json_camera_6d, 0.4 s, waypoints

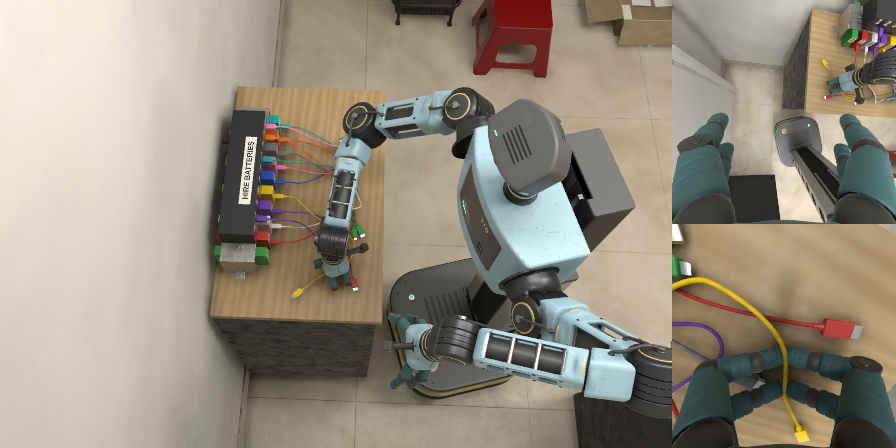R -4 130 1726, 1 40 91, 33 86 -38, 0, tips 19 -4 109, 19 7 109, -19 9 109, -19 -8 109. L 132 252 1287, -32 24 92, -1 -97 25, 112, tips 19 66 131, 19 -66 131, -19 -66 131, -19 66 131. Base. Camera 2435, -1 -40 -92
{"right": {"position": [-0.004, 0.130, 1.726], "rotation": [0.943, -0.309, 0.125, 0.333, 0.861, -0.385], "gripper": 0.000, "thumb": [0.019, -0.004, 0.109], "index": [0.019, 0.007, 0.109], "middle": [-0.019, 0.009, 0.109], "ring": [-0.019, -0.008, 0.109]}, "left": {"position": [0.132, 0.252, 1.287], "rotation": [-0.947, -0.070, -0.313, -0.013, -0.967, 0.254], "gripper": 0.112, "thumb": [0.019, 0.066, 0.131], "index": [0.019, -0.066, 0.131], "middle": [-0.019, -0.066, 0.131], "ring": [-0.019, 0.066, 0.131]}, "base": [0.000, 0.000, 0.000]}

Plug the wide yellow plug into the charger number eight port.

{"right": {"position": [-0.004, 0.130, 1.727], "rotation": [0.943, -0.309, 0.125, 0.333, 0.861, -0.385], "gripper": 0.016, "thumb": [0.019, -0.017, 0.109], "index": [0.019, 0.020, 0.109], "middle": [-0.019, 0.021, 0.109], "ring": [-0.019, -0.021, 0.109]}, "left": {"position": [0.132, 0.252, 1.287], "rotation": [-0.947, -0.070, -0.312, -0.013, -0.967, 0.255], "gripper": 0.112, "thumb": [0.019, 0.066, 0.131], "index": [0.019, -0.066, 0.131], "middle": [-0.019, -0.066, 0.131], "ring": [-0.019, 0.066, 0.131]}, "base": [0.000, 0.000, 0.000]}
